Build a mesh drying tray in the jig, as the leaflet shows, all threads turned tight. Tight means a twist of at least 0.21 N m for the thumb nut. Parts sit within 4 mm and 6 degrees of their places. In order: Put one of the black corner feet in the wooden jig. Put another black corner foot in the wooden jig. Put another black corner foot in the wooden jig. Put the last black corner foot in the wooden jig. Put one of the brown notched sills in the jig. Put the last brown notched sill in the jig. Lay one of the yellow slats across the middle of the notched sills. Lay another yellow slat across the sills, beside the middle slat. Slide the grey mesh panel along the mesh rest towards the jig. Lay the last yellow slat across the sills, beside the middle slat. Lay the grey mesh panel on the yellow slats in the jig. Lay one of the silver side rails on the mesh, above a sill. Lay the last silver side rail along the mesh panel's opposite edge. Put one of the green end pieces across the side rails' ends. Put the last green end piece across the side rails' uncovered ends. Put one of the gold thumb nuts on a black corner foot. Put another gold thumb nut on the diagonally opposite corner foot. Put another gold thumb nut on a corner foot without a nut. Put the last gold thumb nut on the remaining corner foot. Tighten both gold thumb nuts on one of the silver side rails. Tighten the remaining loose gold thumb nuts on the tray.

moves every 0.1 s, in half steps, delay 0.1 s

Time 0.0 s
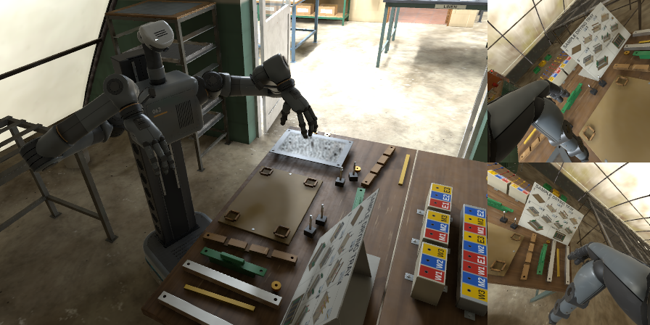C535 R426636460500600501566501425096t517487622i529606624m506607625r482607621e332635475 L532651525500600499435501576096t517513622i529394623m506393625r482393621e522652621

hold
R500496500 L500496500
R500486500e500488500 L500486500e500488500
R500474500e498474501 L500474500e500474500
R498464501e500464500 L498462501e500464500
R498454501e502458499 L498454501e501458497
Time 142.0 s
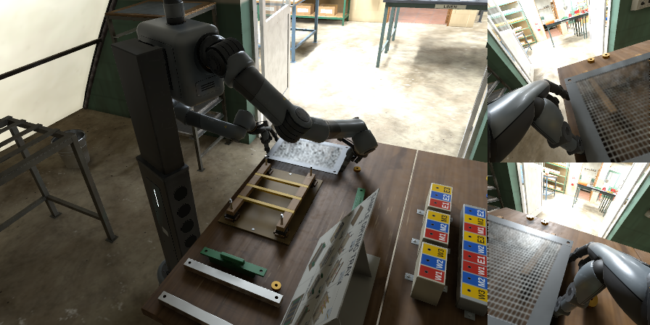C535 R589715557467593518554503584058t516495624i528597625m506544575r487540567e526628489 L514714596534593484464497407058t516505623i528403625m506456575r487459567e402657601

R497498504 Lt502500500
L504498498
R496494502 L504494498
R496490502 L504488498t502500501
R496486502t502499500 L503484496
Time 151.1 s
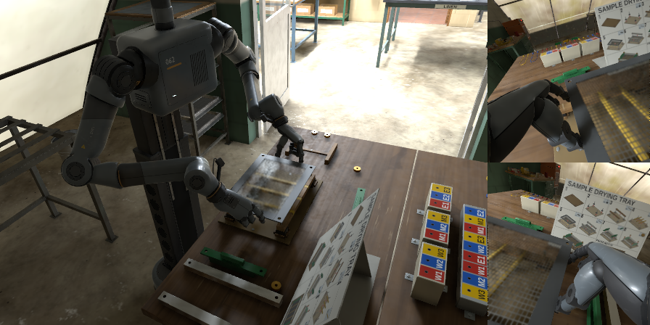C535 R488688455518593532584503446052t516500624i528593626m506544569r487541561e369641459 L528688530484593466407497537051t516500624i528408626m506456568r487458561e487625638

R511522568t500498500i500502500 L508522567i500498500m500500503
R507524546t501498500m500500502r500499502 L506522544r500501503
R503524521502500499500m500500502r500500502 L503522519t501499500i500501500r500500501
R501518506t501501500i500498500m500500501r500500501 L499516503t501495500i500506500m500500499r500499499
Rt501505500i500495500m500500499r500501499 Lt501493501i500507501m500500497r500500497
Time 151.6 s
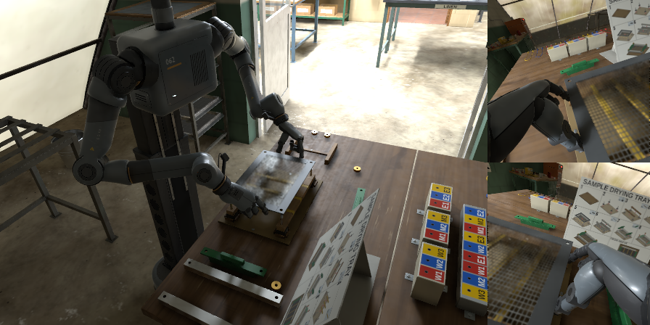C535 R490694468518593533584503446055t516498624i528595626m506544571r487541564e371646469 L530694543484593466407498537053t516501624i528406626m506456571r487460563e481616645

Rt501507501i500493501m500500497r500500497 Lt501496500i500504500r500500497
Rt501504500i500497500 L499500498500500500500t501500500i500499500m500500497r500500497
Rt501500500i500501500m500500497r500500497 Lt500503500i500497500r500499498
Rt501497500i500503500r500501498 Lt500504500i500496500r500499500
Rt501496500i500504500m500500499r500501500 L501498497500500500500t500504499m500500502r500500502
Rt501496500m500500502r500500502 Lt501504499i501497499m500500503r500501503
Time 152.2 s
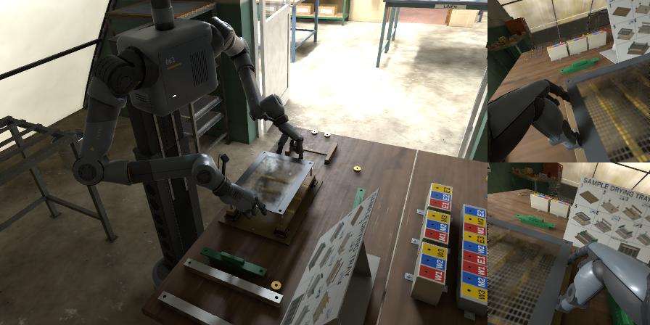C535 R490695468518593533584503446049t516502624i528591626m506544568r487541560e371646469 L530694543484593466407498536050t516499625i528408626m506456567r487459559e481617645

Rt501497499i500503499m500500503r500499503 Lt501501500i500500499
R502500499t501499500i500500499 L501500497t501501500i500499500
R504504498t501503500i500497500m500500501r500500501 L503502496t501501500
R505508497t501501500i500499500m500500499r500501499 L505506496t501502500i500498500m500500501r500500501
R508510498t501499500i500501500 L506506495502500499500m500500502
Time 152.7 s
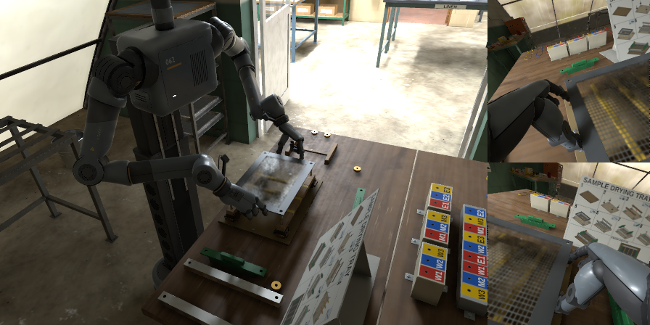C535 R491695468518593533584503446052t516500624i528592625m506544570r487541563e371647469 L530695543484593466407498536053t516501624i528406626m506456570r487459562e481617645

R505510497502500499500t501497500i500502500 L505506496r500500502
R501508497i500502500m500500501r500499501 L500506496t501500500i500500499r500500501
R499506498t501498500i500502500m500500502r500499502 L498506496t501499500i500501500m500500499
R502504499m500500503 L502504499r500500499
R504502503r500500502 L503504501t501500500i500499501
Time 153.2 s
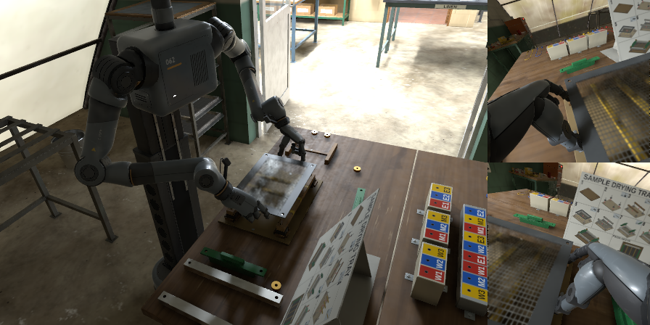C535 R492697467518592534584503446054t516499624i528594626m506544570r487541562e372647469 L531696542485593466407498536053t516501624i528407625m506456572r487460564e482619644

R503504505t501501500i500499500 L502504504t501501500i500499500
R498504505t501503500i500497500m500500499r500500499 L499504503t501502500i500499500
R495504503m500500497r500500497 L494504501t501500500i500501500
R495504498t501501500 L495504498t501498500i500502500m500500499r500500499
R497504495t500499500i500501500 L497504495t501496500i500504500m500500498r500499498
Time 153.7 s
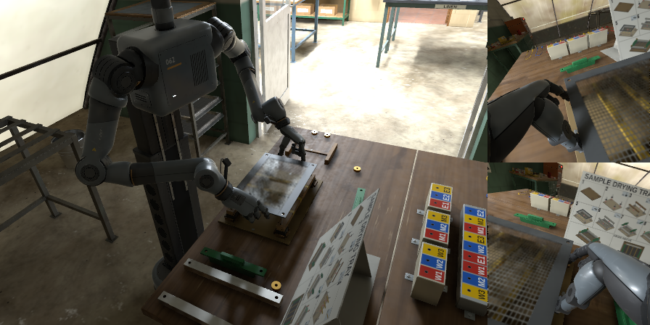C535 R492698468519592534584503446052t516500624i528593626m506544571r487541563e372647470 L531697542485593466407498536054t516502624i528406626m506456571r487460563e481619644

R502504495t500498500 L501504493t500498500i500503500m500500498
R505504497t500498500i500502500m500500501r500500501 L505502497t500501500i500499500
R505504502t500498500i500502500m500500502r500500502 L505502502
R503502505t501498500 L503504505t501503500i501497500m500500501r500500501
R498502505m500500502r500500502 L498504505m500500502
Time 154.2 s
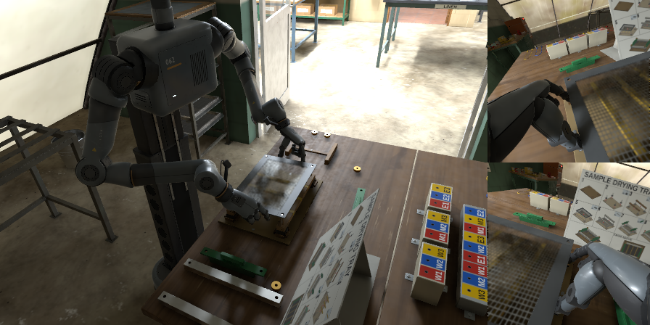C535 R492699467518592534584503446055t516498624i528594626m506544570r487541562e373647470 L532698542485593466407498536052t516500624i528407626m506456568r487459561e481620643

R495504503t501502500i500499500 L494502501i500498500m500500503r500501502
R495504498t501505501i500495501m500500499r500500499 L495502498r500501502
R497502495t501506501i500494501m500500497r500500497 L497504495t501498500i500502500
R502502495t501503500i500497500 L502504495t501495500i500506500m500500498r500500499
R506504499t501500500i500501500m500500497r500501498 L505502497t501494501i500507501m500500497r500500497
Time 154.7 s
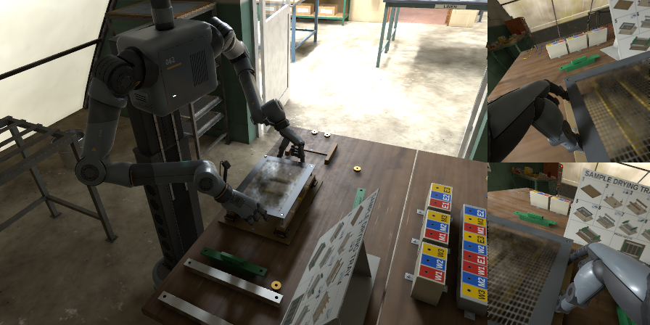C535 R491700467518592534584503446050t516501625i528591626m506544570r487541562e372647470 L531699542485593467407498536054t516502624i528405626m506456571r487460563e480621643

R506504504t500498499 L504502500t500497500i500502500m500500497
R503502505t500497500i500503500m500501500 L500504504t500501500i500498500m500500497r500500497
R498502505i500503499m500500502r500500501 Lt500503500i500497500m500500499r500499499
R495504503t501497500m500500503r500499502 L495502503t500504500i500497500r500499501
R496504500t501500500i500501500 L496504500t500504499i500497499m500500502r500500502
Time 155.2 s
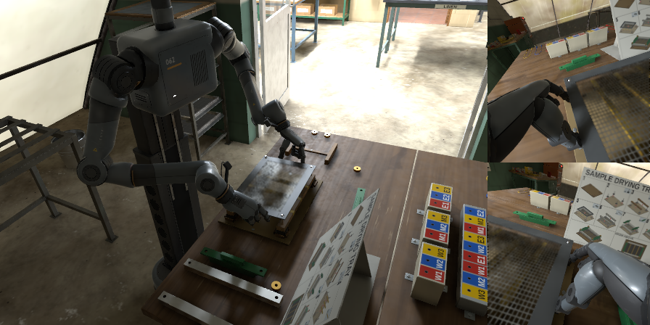C535 R492701468518592533584503446052t516500624i528593626m506544569r487542561e373648470 L532700542485593466407498536050t516498625i528408626m506456567r487459560e481621643

R499506498 L498508496m500500503r500500502
R502506499t501500500 L501508497t501500500i500501500
R502504499t501501500i500498500m500500499 Lt501500500i500500501
Rt501503500i500496500m500500498r500501499 Lt501501500i500499500
Rt501504500i500496500m500500497r500501498 Lr500500501
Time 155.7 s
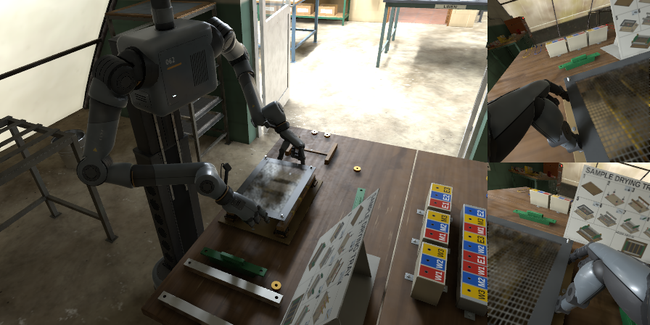C535 R492703468518592534584503446053t516500624i528593626m506544571r487541562e373648470 L531702542485593466407498536053t516501624i528406626m506456570r487459562e480623642

Rt501501500i500499500m500500497r500500497 Lm500500501
R500498500501500502500t500498500i500502500r500500498 L499498498501500502500r500501501
R499498498501500506500t500496500i500503500m500500501r500500501 L498500496503500505500i500499500r500501501
R501500497501500506500i500503500m500500502 L500502496503500505500t500502500m500500501r500500501
R506500499t500497499m500500503r500500503 L505500497i500499500r500500501
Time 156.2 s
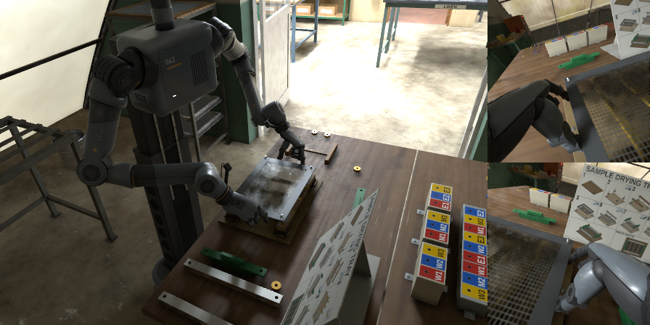C535 R492703467517593534584505446051t516500624i528592626m506544567r487541560e373648470 L531702542483593467407496536054t516502624i528406625m506456571r487460563e481622642

R506500504t501499500m500500503 L505500502t501501500i500499500m500500502r500500501
R502500508t501503500i500497500m500500501 L501500506r500500501
R496502506m500500499r500500499 L496500506t501498500i500502500m500501500
R493502504t501502500m500500497r500500498 L493500504t501497500i500503500m500500498r500500499
R493500499t501499500i500501500 L494502496m500500497r500500497e504498500
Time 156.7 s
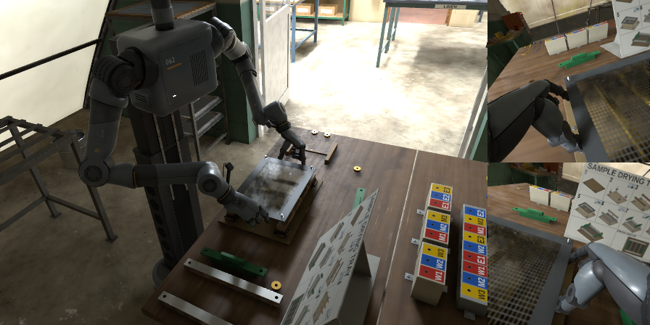C535 R492703468515593534584506446051t516501624i528592626m506544570r487541563e374648470 L532702542482593468407495536055t516502624i528405626m506456573r487459565e482621642

R497500495t500497500m500500499 L496502493t501500500i500501500e509502496
R504502494t501497500i501502500m500500501r500500501 L503502492i500499500r500500499e506504495
R507502496t501497500i500502500m500500502 L505502497t500502500i500498500e505502497
R506500504i500502499m500500503r500499502 L505500502m500500501r500500501e504498500
R502500508t501500500i500500499r500499502 L503500505i500498500r500500502e499496503
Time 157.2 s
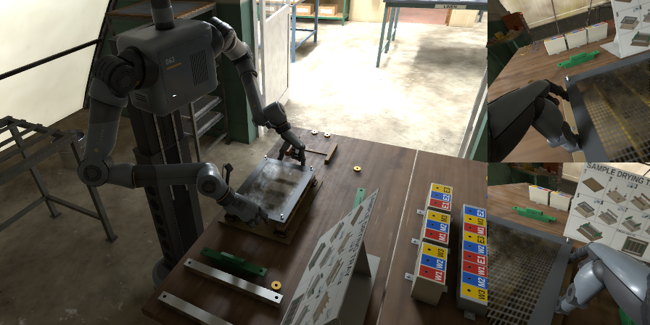C535 R492703467516593534584506446054t516499624i528594626m506544569r487541562e374648469 L532703542482593468407495536054t516501624i528406626m506456570r487459562e484622642

R497500508t501504500i500497500m500500501r500500501 L496500506t501501500m500500502e495498503
R493502504t501503500m500500498r500501498 L493502504e494502501
Rt501500500i500500501 L495500498m500500502r500500501e496502500
R501500497t501498500i500501500r500500499 L498500496t501500500i500501500m500500501e501502497
Rt501497500i500502500m500500501 L503500496t501499500e504502498
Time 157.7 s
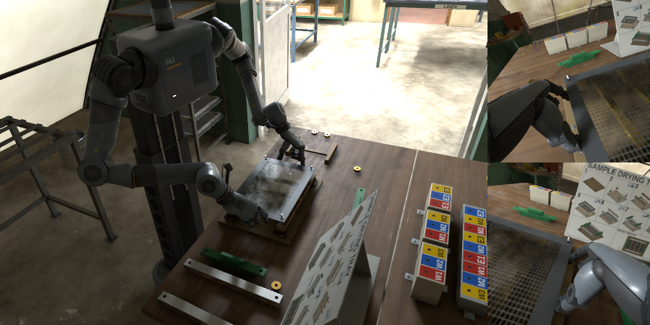C535 R491704468516593534584506446051t516501624i528592626m506544569r487541561e374648470 L531703542482593468407495536056t516502624i528404626m506456572r487459564e483621642

R502498499r500499502 Li500501500m500500499r500500499e502500499
Rt501498500i500502500m500500502 Lt501500500
Rm500500502r500500502
Rt501501500i500499500m500500501 Lt501501500i500499500
R500502500t501506500i500494500m500500498r500501499 L500502500t501501500r500500501
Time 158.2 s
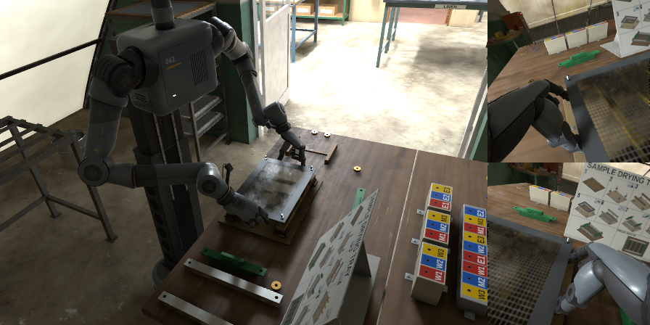C535 R492703468516593534584506446054t516498624i528594626m506544571r487540563e374648470 L532703542482593468407495536055t516502624i528405626m506456572r487459564e483621642

R500508500t501507501i500493501m500500497r500500497 L500510500t501501500m500500501
R501514502501500502500t501503500i500497500m500500497r500500497 L499516498499500503500
R501516502t500499500i500501500m500500497r500500497 L499518498r500500501
R500516500t501496500i501503500r500501498 L500516500m500500501
R500514500t501496500i501504500m500501500r500501500 L500512500
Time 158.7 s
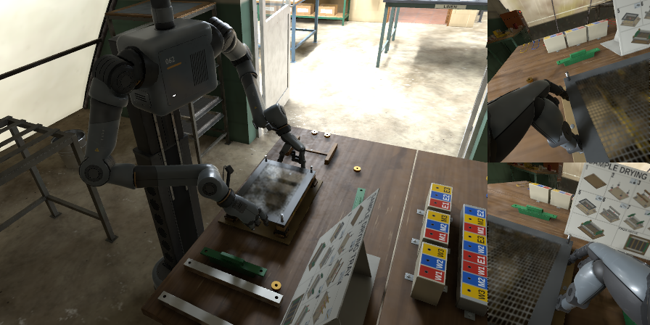C535 R492706468515593535584507446047t516503625i527589626m506544568r487541560e375648470 L532706542481593467407494536056t516503624i528405626m506456573r487459565e483623641

Rt501496499i500504499m500500502r500500502 L499508498
R501502502m500500503
Rt501501500i500499500 L500500500
Rt501500500i500499500
Rt501499500i500501500
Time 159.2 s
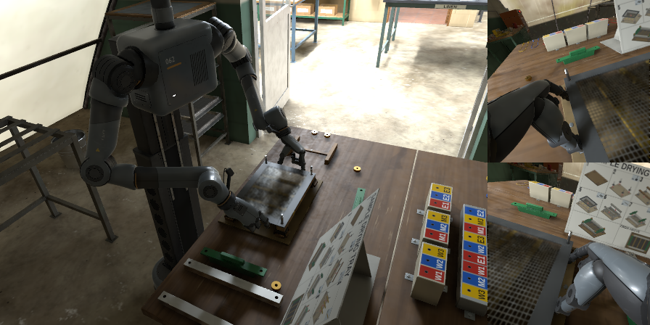C535 R492708468515593535584507446053t516500624i528593626m506544569r487541561e375648470 L532708542481593467407494536056t516503624i528405626m506456574r487459565e482624640

Rt501498500r500500501
R499500498t501496500i501504500m500500502r500499502 Lt500503500i500498500
R498500496t501493500i501506500m500500504r500499504 L502500504t501505500i501495500m500500501r500500501
R496500493t501493499i501506499m500500505r500499504 L504500507t501505499
R492500488t501495499r500500503 L506500513i500497499m500500501r500500501
R489498483 L509498518
R490492480 L510492520t500501500
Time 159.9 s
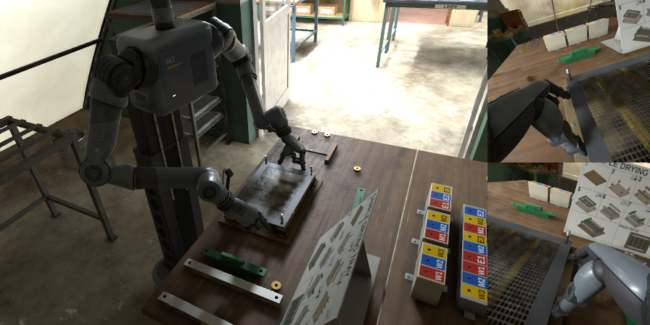C535 R491708466515593535584507446062t517492623i528598626m506544575r487540566e374648470 L532708543481593467407494536063t517508623i528400625m506456574r487459566e483623641

R491480482 L507480519
R492466484 L507466514
R494454487 L505454511
R496452493e489488478 L504452507
R497460495 L503460505
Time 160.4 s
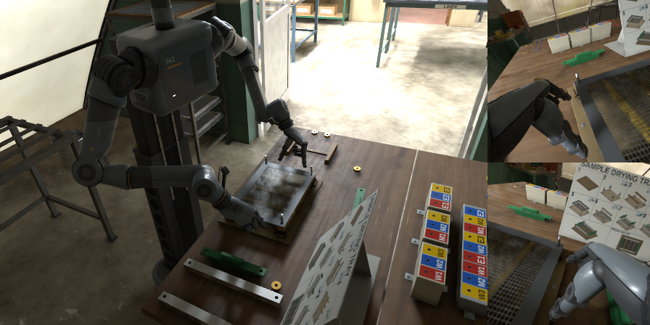C535 R489701462515593535584507446062t517491623i528596626m506544575r487540567e372645466 L535701548481593467407494536063t517509623i528403626m506456575r487459566e484616645

R498474496 L504474503
L501490502
R500498500
hold
hold
hold
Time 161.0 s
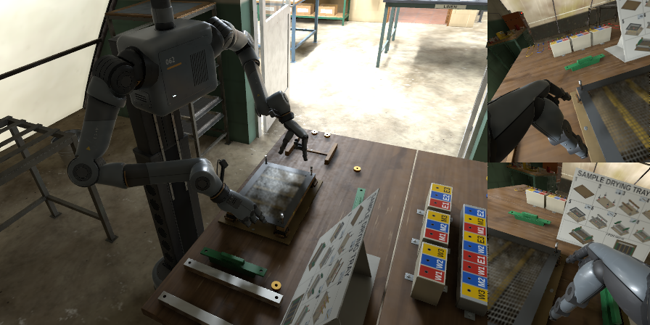C535 R488695461515593535584507446062t517491623i528596626m506544575r487540567e371644463 L535695549481593467407494536063t517509623i528403626m506456575r487459566e486611647

Ri501506498m500500509r500499504
Rt500498500i501508498m500511531r501499521
Rt500496499i501509497m500540546r499523547
Ri501508498m500553539r496558549
Rm500547517r495560531
Rm500527503
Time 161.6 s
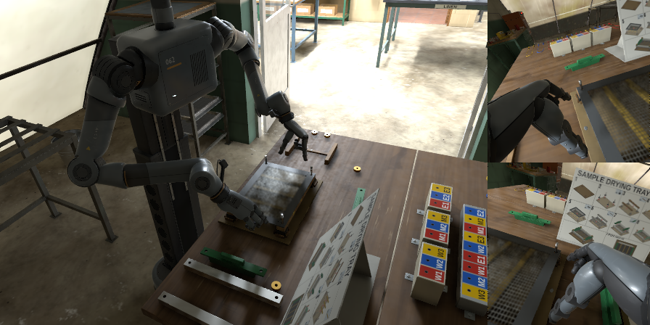C535 R488695461515593535584507446091t517488622i529604624m506586625r485575621e370644463 L535695549481593467407494536063t517509623i528403626m506456575r487459566e486611647

Rm500514499r498519498
Rr499510498
R499500498498502501500t500504501i499491501m500494499r500497499
R496500491498504501500t500510502i499485502m500489500r501489500
R490500480498510501500t500512501i499485501m500488500r501488500
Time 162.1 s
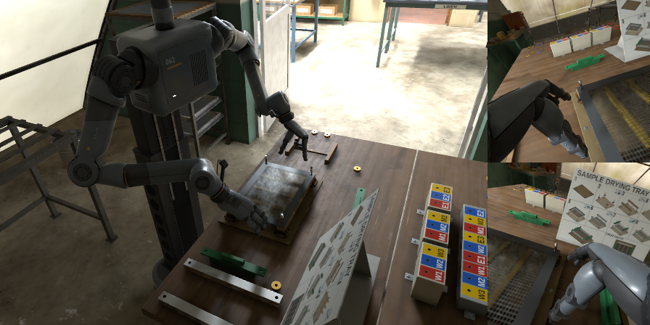C535 R488695461515593534583507445095t517490623i529600624m506602625r483602621e371644463 L535695549481593467407494536063t517509623i528403626m506456575r487459566e486611647

R482498469496518502500t500514500i499488500m500488500r501488500
R477498458495526503500t500511500i499489500m500488500r501488500
R473500449493532504500t500512500i499489500m500488500r501488500
R471500441491536504500t500512500i500495500m500489500r501490500
R470500439492536506500t500505500i500495500m500495500r500495500
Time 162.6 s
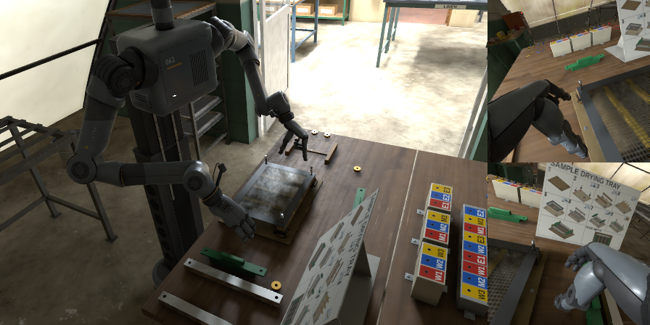C535 R483695449519595526569506428056t517509624i527580625m506583625r484582621e367645469 L535695549481593467407494536063t517509623i528403626m506456575r487459566e486611647

R471500441493536508500t500503500m500496500r500497500
R473500440493536508500t500498500i500499500m500499500
R471500441493536508500t500504500i500498500m500498500e507506510
R471500441495534507500t500501500i500499500
R473500440495536507500t500502500i500498500
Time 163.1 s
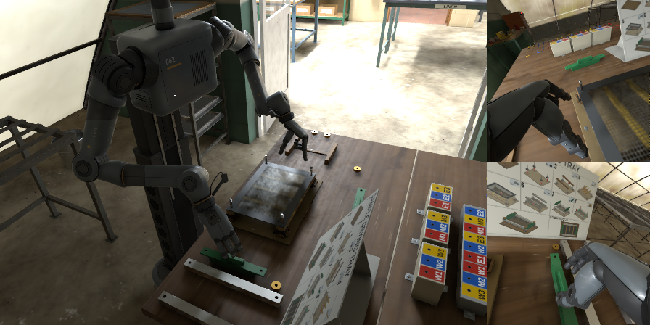C535 R475695432519597513540504409046t517514624i526577625m506577625r485578621e368647474 L535695549481593467407494536063t517509623i528403626m506456575r487459566e486611647

R472502438495536509500t500501500i500500499
R473500440495536509500
R473500440495536509500i500501500
R471502441498536510500
R473502440498534510500e530506483
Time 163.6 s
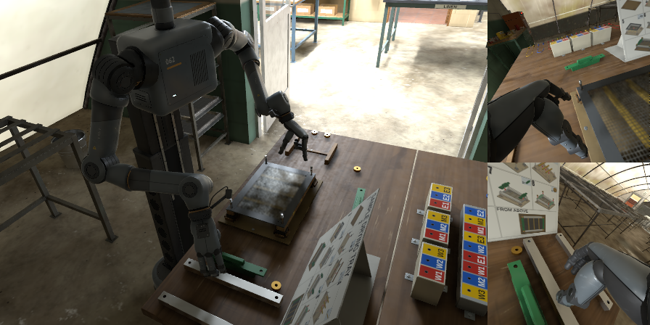C535 R467696415514599504507503400045t517516624i526577624m506577625r485578621e374650475 L535695549481593467407494536063t517509623i528403626m506456575r487459566e486611647

R473502440498534510500e532504480
R472502438498536510500e537504480
R473504440498536510500
R472506438500536509500
R474508442502534508500
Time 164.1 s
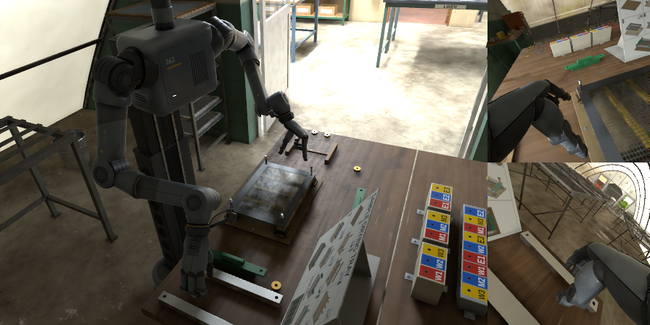C535 R459697398506600499473501404045t517516624i526577625m506577625r485578621e384651470 L535695549481593467407494536063t517509623i528403626m506456575r487459566e486611647

R478510451502528508500
R485512465501522506500
R493516481500512504500
R497514495499504503500
hold
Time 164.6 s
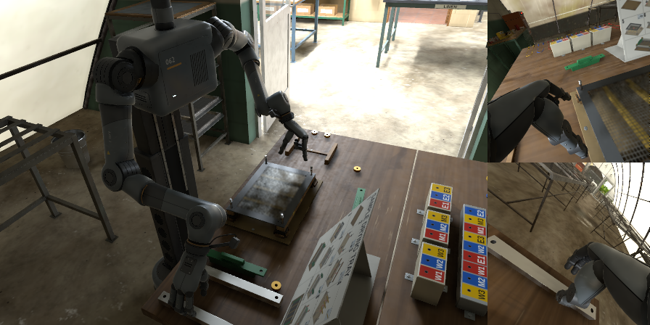C535 R454700388500600500454500411045t517516624i526577625m506577625r485578621e393651465 L535695549481593467407494536063t517509623i528403626m506456575r487459566e486611647

R500502500
hold
hold
hold
R500510500
R500524500
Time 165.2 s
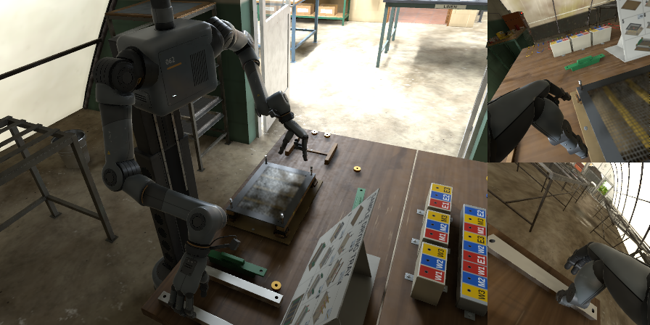C535 R454701388500600500454500411045t517516624i526577625m506577625r485578621e394651465 L535695549481593467407494536063t517509623i528403626m506456575r487459566e486611647

R501544502
R503556501499500498500
R502548499
R500532500e500498496
R498516501
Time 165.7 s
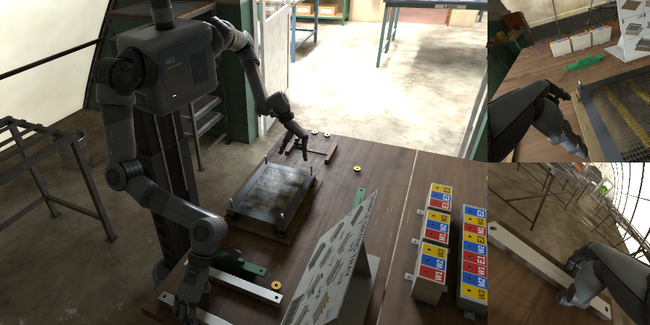C535 R455712388500600500454500411045t517516624i526577625m506577625r485578621e396651466 L535695549481593467407494536063t517509623i528403626m506456575r487459566e486611647

hold
hold
hold
hold
R500500500501500502500t500506500i499494500m500494500r501494500 L505500496503500496500
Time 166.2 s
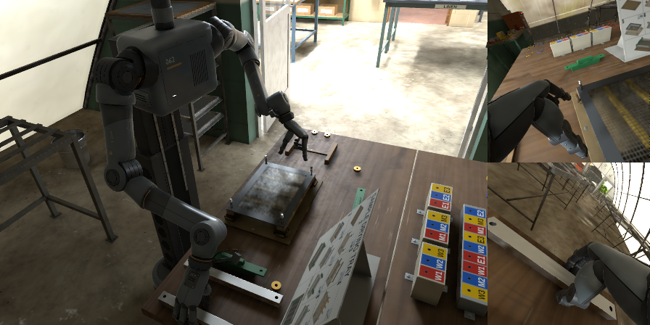C535 R455714388500600500454500411045t517516624i526577625m506577625r485578621e395651466 L535695549481593467407494536063t517509623i528403626m506456575r487459566e486611647

R500502500t500511500i499489500m500488500r501489500 L511498490506500495500
R501502502t500512500i499488500m500488500r501488500 L520498481513500491500
Rt500511500i499489500m500494500r501489500 L531500472519502489500e545520473
Rt500499500i500497500m500501500r500494500 L540500463524502486500
Rt501511497i500494498m500496498r500498499 L544500458528502484500
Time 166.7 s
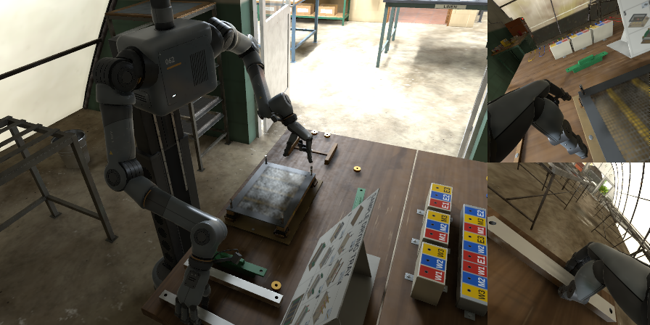C535 R455714388500600500454500411025t517525624i525566625m506566625r486565622e395651466 L541695544488597478407497536063t517509623i528403626m506456575r487459566e491614643

Rt502524492i499489496m500493497r500496498 L541500460526500485500
Rt503533487i499484494m500490496r500495498 L533498468522500487500
Rt503531488r500496499 L523498478515502490500
R498498501t503532488i499482494m500489497 L514498487510502493500
R498488501t503531488
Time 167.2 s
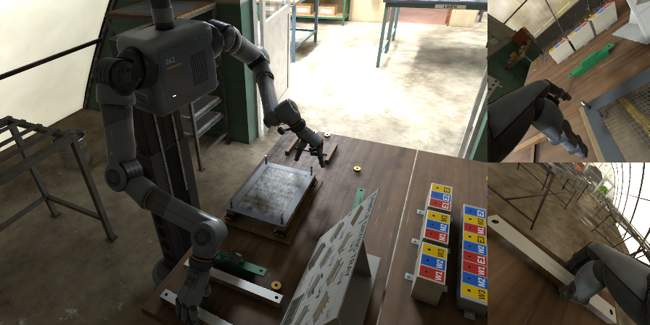C535 R455714388500600500454500411022t517527623i525566625m506565624r486565621e395651466 L550695536500600498407500537063t517509623i528403626m506456575r487459566e502624631

R500474500
R500448500
R500428504502496499500 L500500500
R509422531502482499500
R516428564500470500500
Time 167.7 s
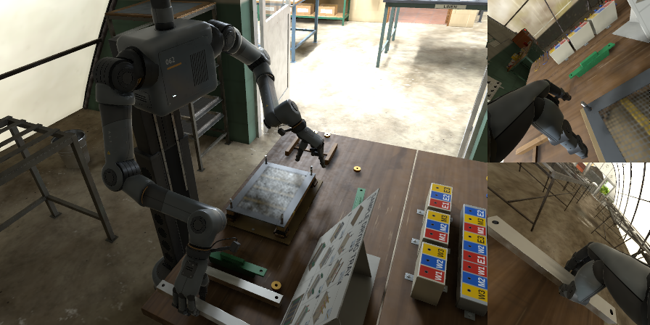C535 R455702389500600501457501410022t517527623i525566625m506565625r486565621e393651466 L550695536501600499407501537063t517509623i528403626m506456575r487459566e502625630

R521444588500464500500e451502526
R526460599500462500500
R526472603500460500500
R527478605500460500500
R528482607501462502500e467496523
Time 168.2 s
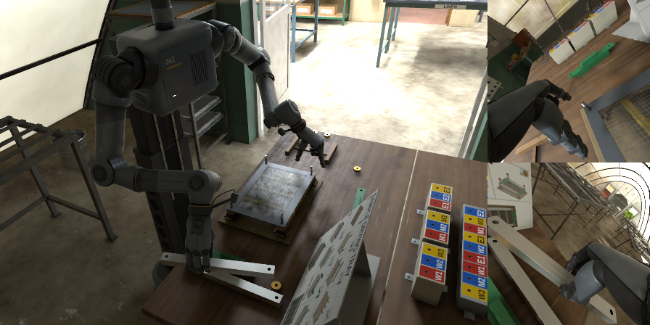C535 R461689415500600500490500400022t517527623i525566625m506565625r486565621e381651473 L550695536501600499407501537063t517509623i528403626m506456575r487459566e502625630

R528484607503462501500e470494517
R527486605502462499500e474496515
R528490607502462499500t503530489e478496513
R527490605502462499500
R527492605502462499500
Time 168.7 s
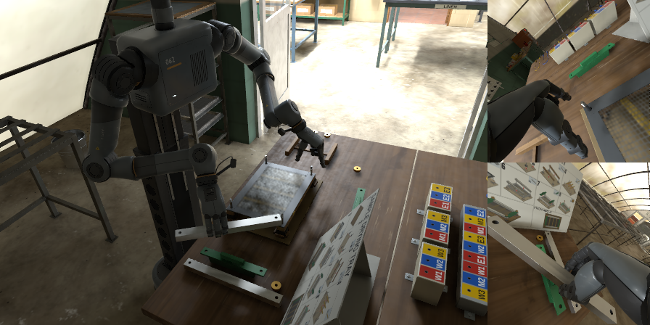C535 R468685444500600500526500404022t517527623i525565625m506565625r486565621e373650479 L550695536501600499407501537063t517509623i528403626m506456575r487459566e502625630

R530494606500462500500
R530494606500462500500e501502502
R528494607502462499500e505502497
R527498605502462499500
R528500607502462499500
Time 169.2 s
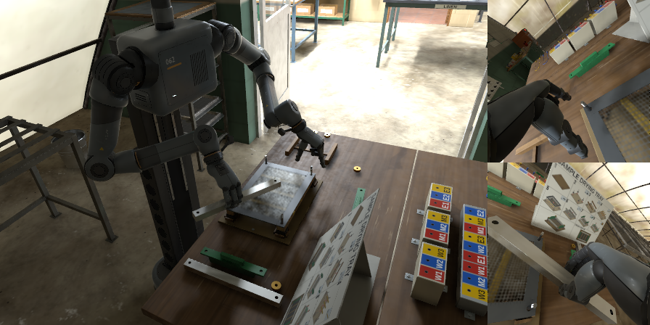C535 R476684473500600500559500419022t517527623i525565625m506565625r486565621e373650480 L550695536501600499407501537063t517509623i528403626m506456575r487459566e502625630

R528500607502462499500
R528500607502462499500
R527502605502462499500e532510502
R523506593502466499500e533510499
R520510577503472501500t502529489i499483494m500490496e529508504
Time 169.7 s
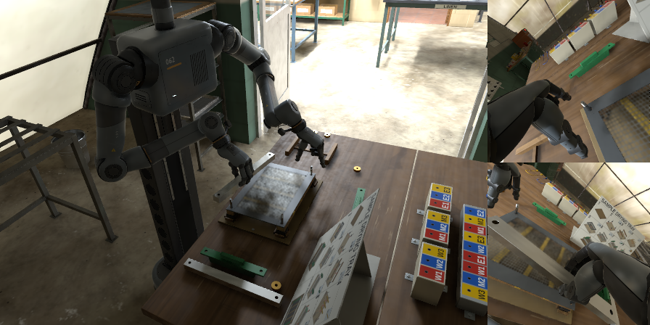C535 R483684502500600500584500445022t517527623i525565625m506565625r486565621e379653482 L550695536501600499407501537063t517509623i528403626m506456575r487459566e502625630

R513514549503482501500
R506516522502490499500
R501512506
hold
hold
